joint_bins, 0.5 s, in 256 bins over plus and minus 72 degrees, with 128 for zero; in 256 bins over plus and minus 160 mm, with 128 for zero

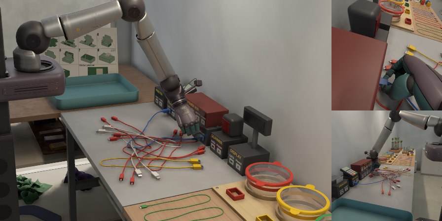R joints 12 73 12 78 96 -46 -12, 637 -153 34, 36 -2 -93, -17 -98 -5, 2, tips 11 36 124, 16 60 126, 7 45 62, -10 43 56, -22 42 51. Torso joints 810. Base. Camera -225 -1654 799, 41 84 -36, 91 -42 4

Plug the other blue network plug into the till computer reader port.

128 128 127 129 125 130 129 0 129 127 128 128 128 128 128 128 128 128 128 128 128 128 128 128 128 128 128
